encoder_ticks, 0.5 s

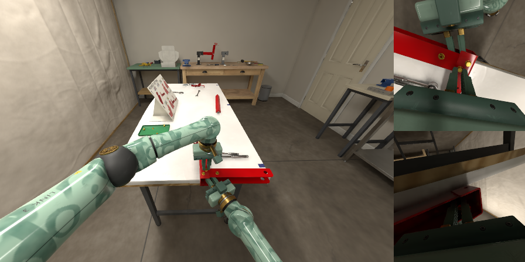R joints 10 9 -27 97 44 -4 -34, 546 -45 36, 87 49 1, -49 87 0, 10. L joints 86 -4 -80 55 108 -110 100, 559 -40 72, 0 0 -100, -12 99 0, 10. Torso joints 280. Base. Head 0 35. Camera 178 0 532, 82 0 -57, 0 -100 0
2157,2150,1743,3156,2551,2005,1656,10,3021,1998,1134,2670,3275,797,3190,10,280,0,0,2048,2049,2447

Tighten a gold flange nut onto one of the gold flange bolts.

2156,2150,1745,3160,2550,2002,1656,0,2999,1989,1179,2674,3247,764,2493,0,279,0,0,2048,2049,2447
